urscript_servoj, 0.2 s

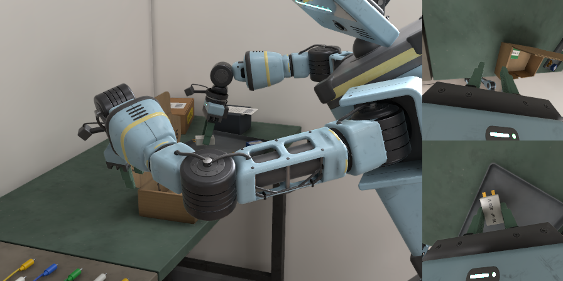R joints 118 47 -95 64 94 -68 -11, 669 -391 49, 22 12 -97, 46 -89 -1, 35. L joints 106 42 -60 83 94 -88 38, 605 215 149, 7 -43 -90, -3 -90 43, 36. Torso joints 337. Base. Camera -56 1475 680, 34 -89 -30, -94 -35 -1
servoj([2.0627, 0.8236, -1.6500, 1.1168, 1.6429, -1.1913, -0.2004]) # right
rq_move(173) # right
servoj([1.8568, 0.7330, -1.0542, 1.4513, 1.6402, -1.5415, 0.6612]) # left
rq_move(171) # left
set_torso([0.337])
set_base([0.000, 0.000, 0.0000])

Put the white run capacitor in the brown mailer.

servoj([2.1529, 0.8465, -1.6756, 1.2875, 1.6139, -1.2400, 0.0103]) # right
rq_move(179) # right
servoj([1.8595, 0.7344, -1.0524, 1.4528, 1.6416, -1.5429, 0.6620]) # left
set_torso([0.335])
set_base([0.000, 0.000, -0.0001])
